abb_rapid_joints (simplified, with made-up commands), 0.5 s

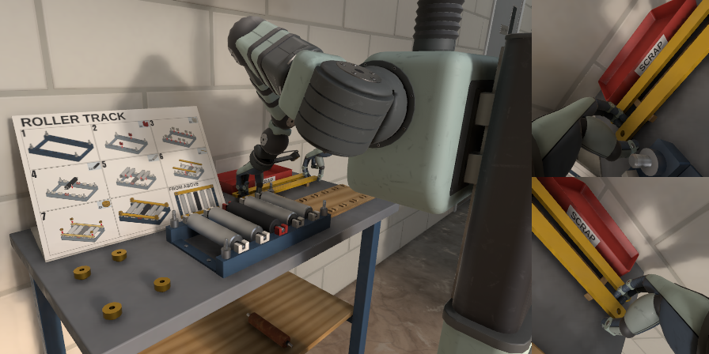R joints 123 55 26 109 23 20 -47, 513 -326 22, 1 1 -100, 100 -1 1, 33, tips 12 16 105, 20 62 106, 5 61 105, -8 34 55. L joints 113 -14 45 91 48 14 15, 515 -43 22, 0 0 -100, -100 0 0, 32, tips 13 -17 104, 20 -62 105, 5 -61 105, -8 -34 55. Torso joints 713. Base. Camera -191 614 375, 67 -68 -29, -71 -71 2
T_ROB_R: MoveAbsJ [122.9,55.0,25.7,109.0,23.4,20.1,-47.2], v10, fine, tool0;
T_ROB_R: g_MoveTo 33.0;
T_ROB_R: Set_thumb [12.5,16.1,104.8];
T_ROB_R: Set_index [20.0,62.1,105.7];
T_ROB_R: Set_middle [5.3,61.3,104.8];
T_ROB_R: Set_ring [-8.3,33.7,55.5];
T_ROB_L: MoveAbsJ [113.1,-13.7,44.5,91.2,48.1,14.4,14.7], v10, fine, tool0;
T_ROB_L: g_MoveTo 32.1;
T_ROB_L: Set_thumb [12.7,-16.7,104.4];
T_ROB_L: Set_index [19.8,-62.2,105.1];
T_ROB_L: Set_middle [5.5,-60.7,104.6];
T_ROB_L: Set_ring [-8.4,-33.8,55.5];
Set_torso [712.6];
Set_base [0.0,0.0,0.0];

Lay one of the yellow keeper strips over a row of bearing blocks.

T_ROB_R: MoveAbsJ [122.6,54.8,25.7,108.7,23.5,19.6,-47.1], v10, fine, tool0;
T_ROB_R: g_MoveTo 6.8;
T_ROB_R: Set_thumb [12.5,24.4,104.8];
T_ROB_R: Set_index [20.0,53.2,105.8];
T_ROB_R: Set_middle [5.3,51.1,105.4];
T_ROB_R: Set_ring [-8.3,33.7,55.0];
T_ROB_L: MoveAbsJ [112.8,-13.6,44.4,90.6,47.8,13.8,14.2], v10, fine, tool0;
T_ROB_L: g_MoveTo 13.9;
T_ROB_L: Set_thumb [12.8,-27.8,104.5];
T_ROB_L: Set_index [19.8,-51.6,105.1];
T_ROB_L: Set_middle [5.5,-51.0,104.9];
T_ROB_L: Set_ring [-8.4,-33.8,56.2];
Set_base [0.1,0.0,0.0];
